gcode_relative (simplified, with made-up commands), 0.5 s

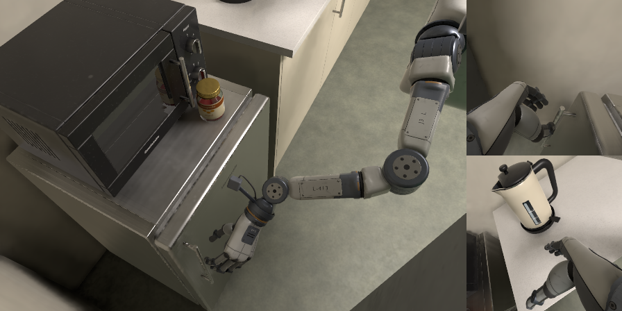R 499 -85 1038, 28 73 -63, 68 -61 -41, 96, tips 15 -12 123, 21 106 124, 4 106 125, -13 107 122, -28 104 102. L 355 714 810, 65 28 -71, 40 -92 0, 37, tips 15 -21 124, 21 -73 125, 4 -73 125, -12 -74 122, -27 -76 109. Camera 130 900 1608, 32 -46 -83, -87 -48 -7

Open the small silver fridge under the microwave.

T2 G91 G1 X10.5 Y4.5 Z-11.3 A0.0 B0.0 C0.0 S28.9
T2 M100 (thumb) -0.1 -4.2 0.0
T2 M100 (index) 0.0 4.7 0.0
T2 M100 (middle) 0.0 4.9 0.0
T2 M100 (ring) 0.0 4.9 0.0
T2 M100 (little) -0.1 4.5 -0.1
